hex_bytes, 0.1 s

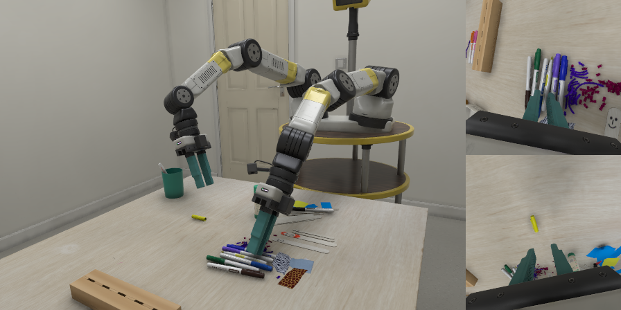R -100 311 935, 26 92 -29, 54 11 83, 33. L 33 391 681, -41 85 -34, 50 52 69, 15. Camera 424, -1 24 97, 100 5 0

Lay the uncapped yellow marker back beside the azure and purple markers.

800800800800800800B25800800800800800800DBA
